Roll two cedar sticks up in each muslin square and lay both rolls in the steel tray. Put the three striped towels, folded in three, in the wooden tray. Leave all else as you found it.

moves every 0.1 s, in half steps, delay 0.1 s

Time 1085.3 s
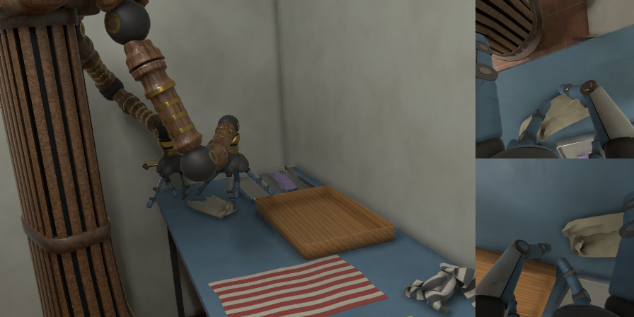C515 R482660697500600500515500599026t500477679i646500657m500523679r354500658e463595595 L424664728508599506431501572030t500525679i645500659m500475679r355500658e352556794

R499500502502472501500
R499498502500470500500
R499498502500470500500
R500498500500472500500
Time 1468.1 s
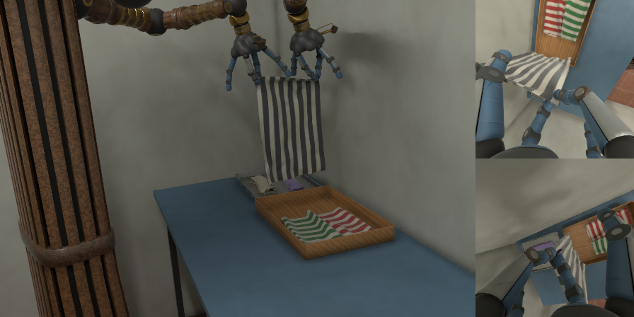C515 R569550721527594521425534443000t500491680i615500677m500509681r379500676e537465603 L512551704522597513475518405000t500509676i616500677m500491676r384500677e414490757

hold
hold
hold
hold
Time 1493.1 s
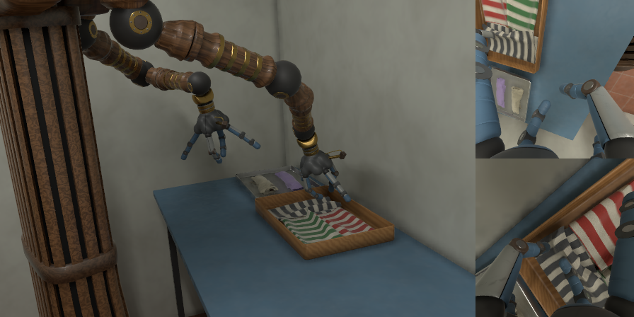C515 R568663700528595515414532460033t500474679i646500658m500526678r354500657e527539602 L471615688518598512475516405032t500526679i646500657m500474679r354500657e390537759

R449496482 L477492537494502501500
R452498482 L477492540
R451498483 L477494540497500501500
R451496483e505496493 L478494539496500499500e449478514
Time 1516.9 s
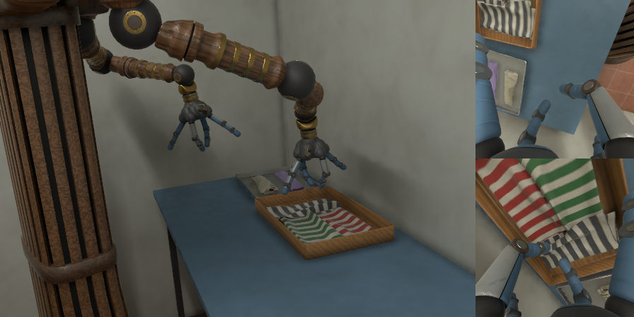C515 R559647683510599502447504585032t500474679i646500657m500526679r356500659e533540585 L456611717518598500473505404033t500526679i646500657m500474678r354500657e353524766

R487476477t500491500m500509500 L498498489t500509500m500490500
R482464466t500486500m500514500 L497500483t500514500m500485500
R478454458t500484500m500517500 L499500480t500516500m500483500
R476452454t500483500m500518500e517478454 L499498480499498502500t500517500m500482500
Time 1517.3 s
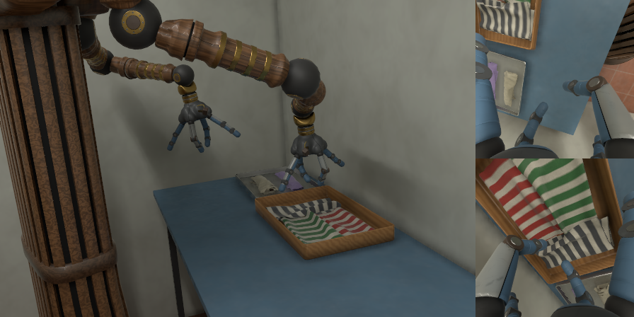C515 R555639675511599503447504585065t500457679i646500657m500541679r356500659e536537576 L456611714518598500473505404067t500544679i646500657m500457678r354500657e354525765

R475454451t500483500m500518500e516478452 L498500482t500517500m500482500
R475460449t500483500m500518500e512480450 L498500482t500517500m500482500
R475466444t500483500m500518500e509484448 L498500482t500517500m500482500
R477472441t500483500m500518500e506490446 L498500482502498501500t500517500m500482500
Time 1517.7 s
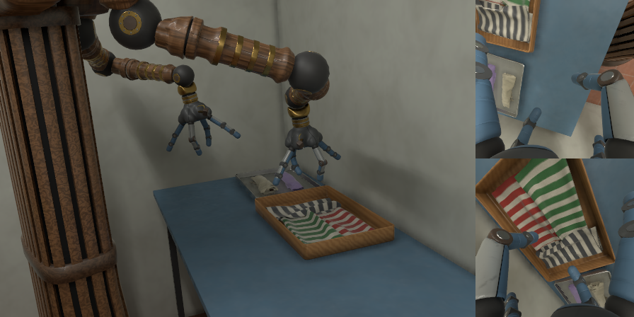C515 R549630664511599503447503585109t500435679i646500657m500564679r356500659e539532563 L456611711517599500474505404111t500566679i646500657m500435679r354500657e356527765

R477478438t500483500m500519500e504490445 L496500481t500517500m500482500
R478484434499498504500t500483500m500519500e501492445 L497500479t500517500m500482500
R479488432t500483500m500518500e498494443 L499500480500498500500t500517500m500482500
R480490433t500482500m500518500e497494444 L498500482t500515500m500482500
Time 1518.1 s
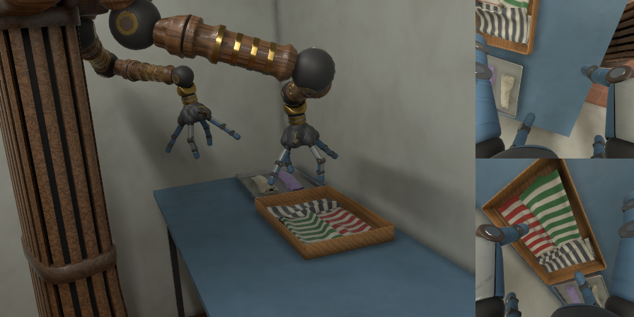C515 R545627651510599503446503584150t500415679i646500657m500584679r356500659e539530548 L455611707517599501475505403151t500586679i646500657m500415679r354500657e358528765

R479490435t500483500m500517500 L497500483t500517500m500482500
R479490435t500485500m500517500 L497500483499500502500t500517500m500482500
R479488435t500488500m500514500 L498500482499498502500t500513500m500487500
R478490434 L498500482
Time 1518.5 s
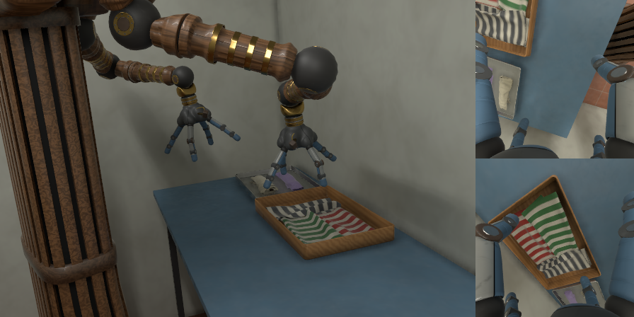C515 R541625637510599503446502584194t500394679i646500657m500607679r356500659e537528533 L455612703516599500476504403195t500608679i646500657m500392679r354500657e360530764

R478490434t500496499 L496500481
R479490435498498503500 L496500481
R479490435e488480450 L497500483500498500500
R479490435 L497500483
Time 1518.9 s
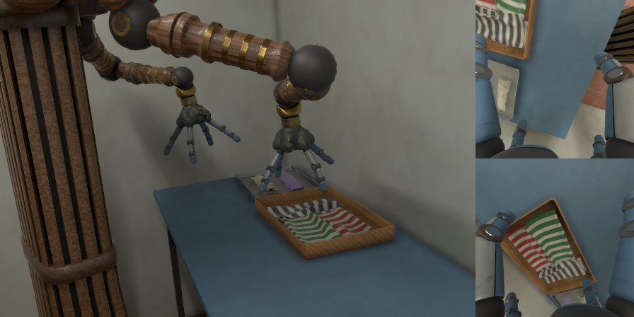C515 R536623622509600503446502584196t500390679i646500657m500610679r356500659e534525519 L455612700516599500477504403195t500610679i646500657m500390679r354500657e362532764

R478490436 L497500483
R478490436 L497500483499498502500e517502500
R479488435 L497500483
R479490435 L498500482
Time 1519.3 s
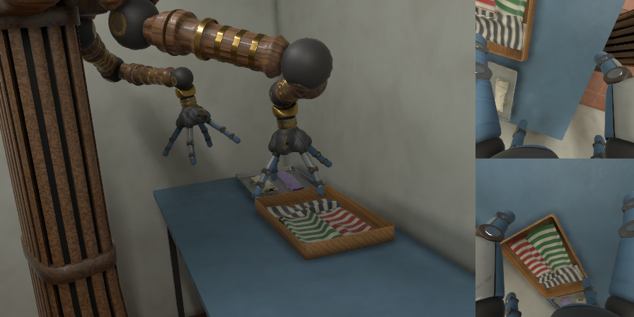C515 R532621608508600503446502584196t500390679i646500657m500610679r356500659e528522505 L455612696515599500478503403195t500610679i646500657m500390679r354500657e365533763

R478490436 L498500482
R476490435499498502500 L497500483500498500500
R476488435 L495500482
R478488436 L495502482
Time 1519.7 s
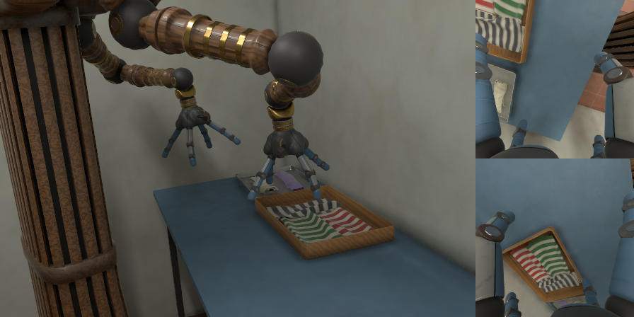C515 R527619593508600503445502583196t500390679i646500657m500610679r356500659e520517492 L454612692515599500479503402195t500610679i646500657m500390679r354500657e368536762

R478490436 L497502483
R478490436499500502500 L496500485500498500500
R479490435 L496500485
R478490436 L497500483
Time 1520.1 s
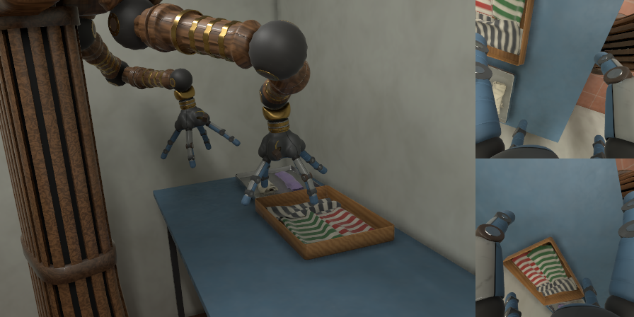C515 R522617579507600503445502583196t500390679i646500657m500610679r356500659e510511479 L454613688515599500480503402195t500610679i646500657m500390679r354500657e370538761

R480490438 L497500483499500502500
R481490450499500502500 L496500488
R487492467 L496500492500498500500
R492496483 L498500496
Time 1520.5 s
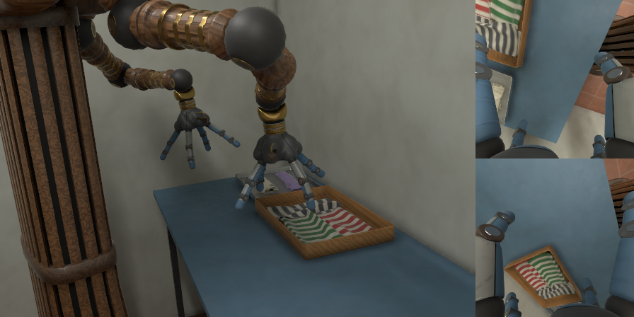C515 R519615567507600503445502583196t500390679i646500657m500610679r356500659e501506470 L454613685514599500481503402195t500610679i646500657m500390679r354500657e372539761

R496498495
hold
hold
hold
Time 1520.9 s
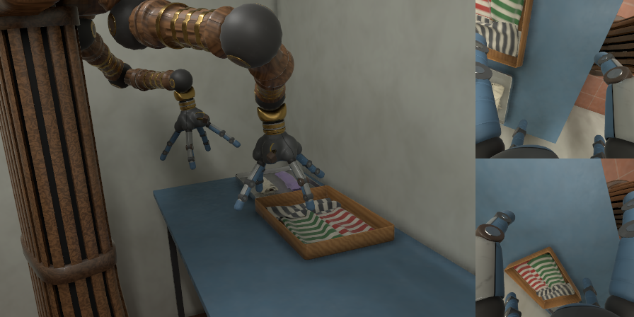C515 R519615567507600502445502583196t500390679i646500657m500610679r356500659e501505470 L454613685514599500481503402195t500610679i646500657m500390679r354500657e372540761

hold
R496500502 L494500501
L493500503
Le502492504
hold
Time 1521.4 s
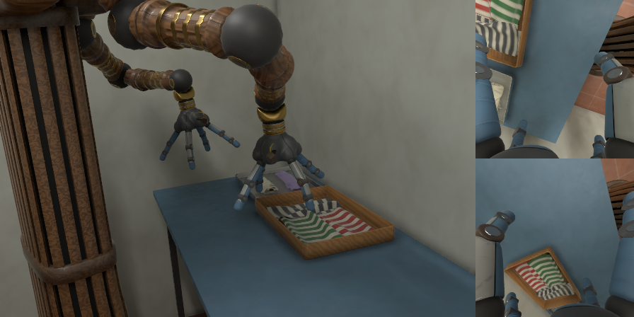C515 R519615567507600502445502583196t500390679i646500657m500610679r356500659e501506470 L454613685514599500481503402195t500610679i646500657m500390679r354500657e372539761

hold
hold
hold
hold
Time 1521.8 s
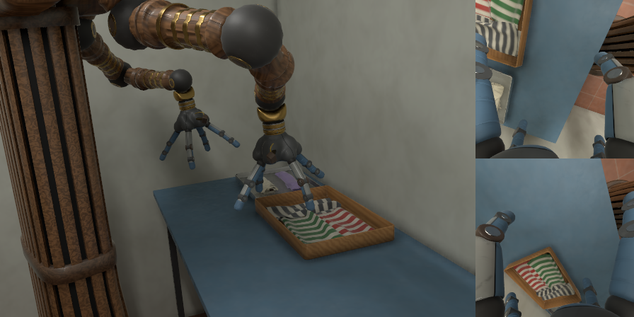C515 R519615567507600502445502583196t500390679i646500657m500610679r356500659e501506470 L454613685514599500481503402195t500610679i646500657m500390679r354500657e372539761

hold
hold
hold
hold
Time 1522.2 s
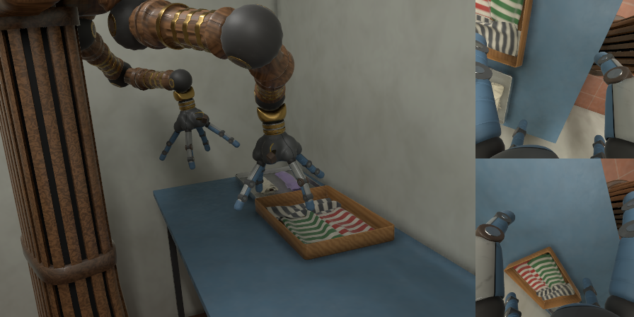C515 R519615567507600502445502583196t500390679i646500657m500610679r356500659e501506470 L454613685514599500481503402195t500610679i646500657m500390679r354500657e372539761

hold
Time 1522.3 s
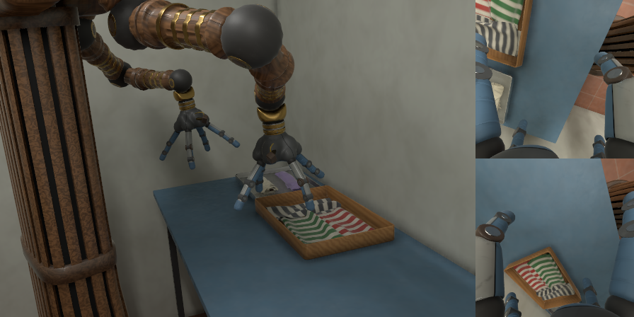C515 R519615567507600502445502583196t500390679i646500657m500610679r356500659e501506470 L454613685514599500481503402195t500610679i646500657m500390679r354500657e372539761

hold
hold
hold
hold
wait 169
done
